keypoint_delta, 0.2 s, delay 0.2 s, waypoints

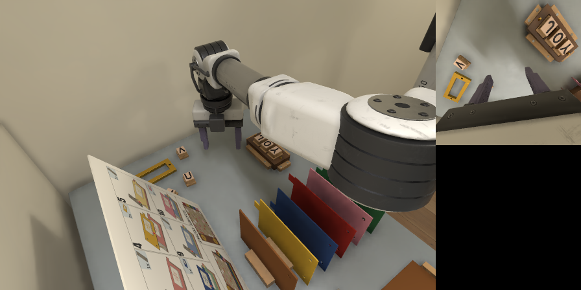R -30 471 490, 1 100 0, 100 -1 -9, 70. Base. Camera 1350, -6 70 72, 100 8 0

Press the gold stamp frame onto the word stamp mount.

R428510491506500528492502472 B499500500
